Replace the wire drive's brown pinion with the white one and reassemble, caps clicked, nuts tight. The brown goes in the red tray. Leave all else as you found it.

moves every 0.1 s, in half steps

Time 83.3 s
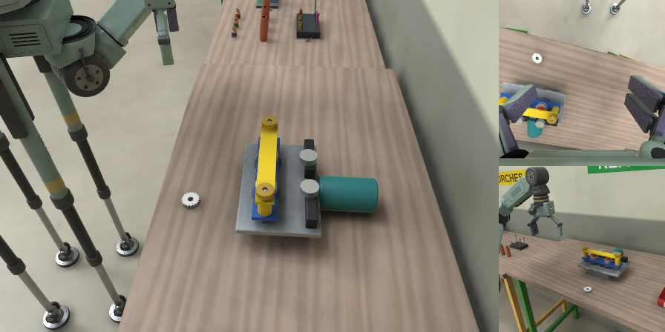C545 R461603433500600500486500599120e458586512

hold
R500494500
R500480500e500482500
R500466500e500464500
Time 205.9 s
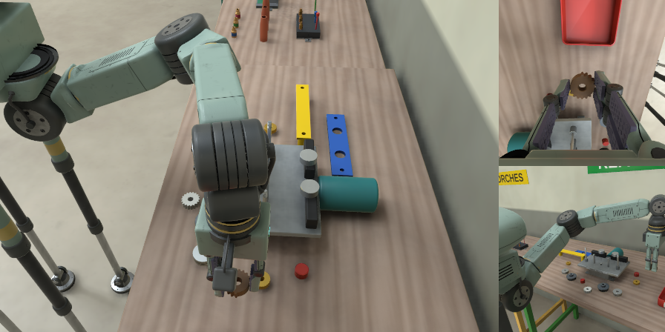C545 R495636322500600500401500512035e475593409

R482540408498502499500
R483542411
R485540422
R487538432500502500500
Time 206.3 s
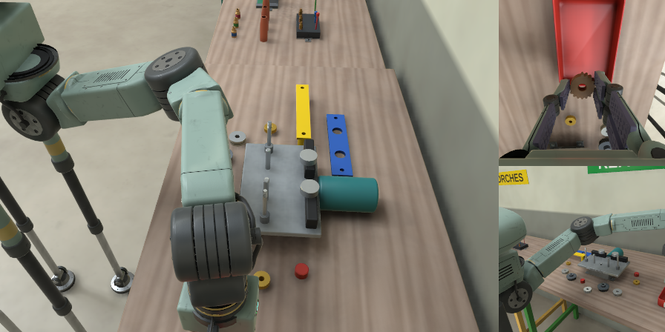C545 R491645303500600500401500513035e472598390

R491534449
R494532463
R497524477
R496518488
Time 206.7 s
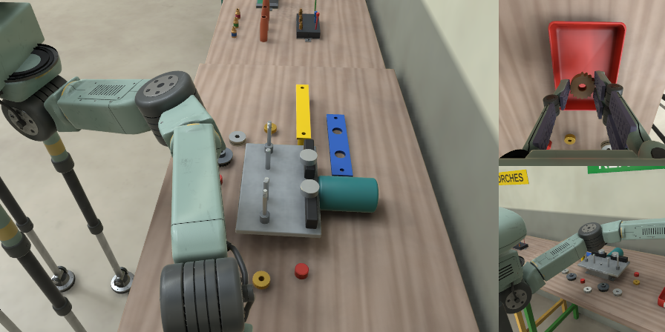C545 R489652294500600501401500514035e470602381

hold
R501502498
hold
hold
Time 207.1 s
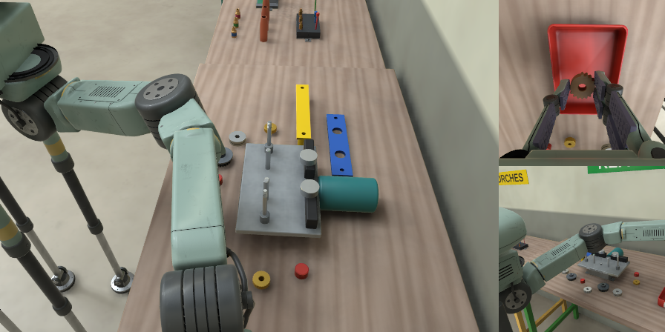C545 R489653294500600500401500514035e470603381

R497504501
R496512500
R494524500
R491536501500502500500
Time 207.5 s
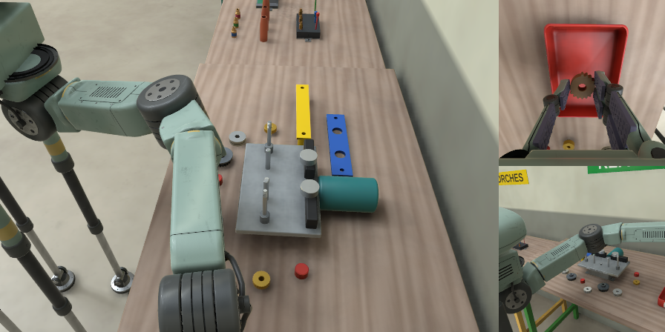C545 R488655294500600500401500514035e470604382

R489542500
R491540501
R493530501
R496522500
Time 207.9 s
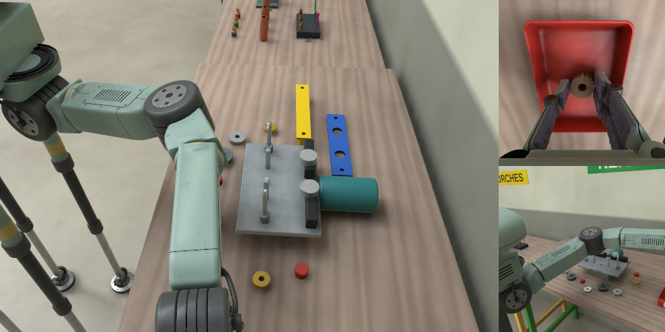C545 R486664294500600500401500515035e472607383

R497514501
R500508500
R500504500
hold
hold
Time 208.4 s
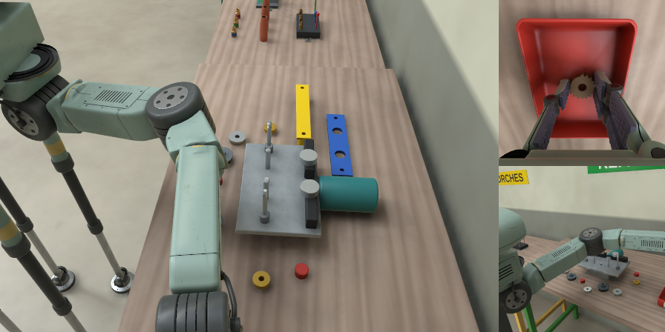C545 R486665294500600500401500515035e472608383

R500502500500500500514
R500500500
R500492500
R500480500
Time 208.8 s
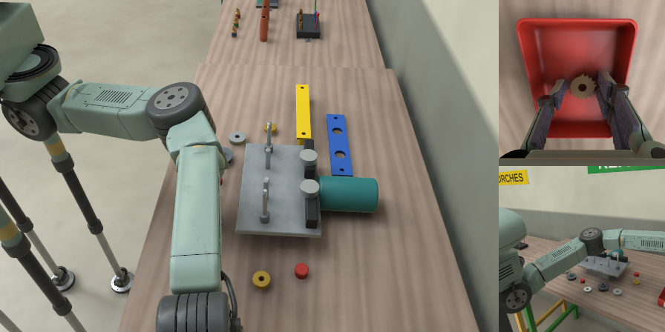C545 R486665294500600500401500515049e472608383

R500464500
R498452504
R496446520
R494450541
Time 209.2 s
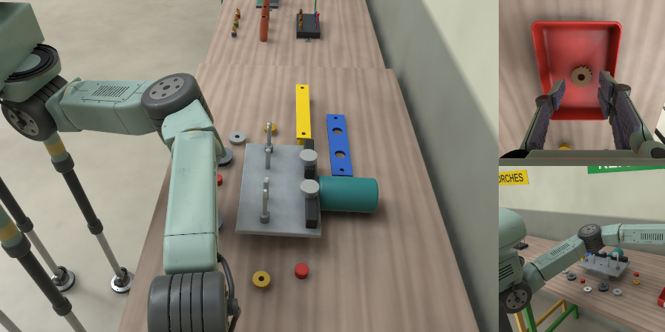C545 R486655296500600500401500515049e471603384

R490458567500498500500
R483470588
R482480601500498500500
R482488605
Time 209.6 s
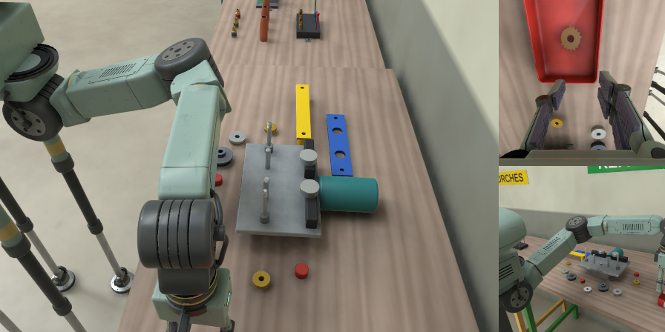C545 R482648313501600499401501514049e476597403

R482496605502498501500
R482500605
R481504603501498503500
R482508605501496503500
